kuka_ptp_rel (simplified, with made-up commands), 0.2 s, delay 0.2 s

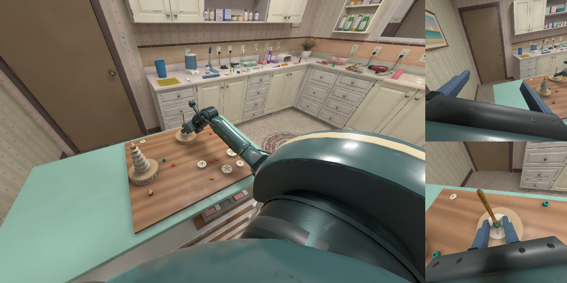R joints 28 34 -6 86 -139 63 -8, 630 -370 936, 74 13 -66, 18 -98 0, 28. L joints -3 58 69 136 -84 72 -14, 338 367 1315, 93 -35 -7, -35 -86 -38, 110. Torso joints 425. Base. Head -43 40. Camera 92 -58 1362, 56 -52 -64, -68 -73 0

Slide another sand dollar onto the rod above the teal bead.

R: PTP_REL {A1 -3.73, A2 3.17, A3 2.70, A4 6.16, A5 2.04, A6 3.23, A7 2.08}
R: GRIP(64.3)
